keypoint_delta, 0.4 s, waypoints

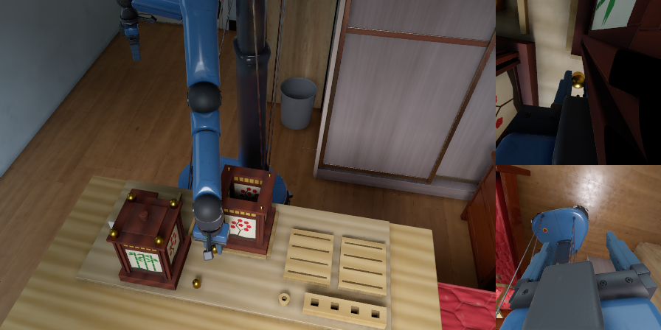R -456 956 1558, -1 100 0, -22 0 98, 94. L -101 1109 715, 2 99 11, 98 0 -20, 24. Base. Camera 1940, 0 72 69, 100 0 0

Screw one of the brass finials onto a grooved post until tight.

R500500500 L514346514486500483532503476 B500500500
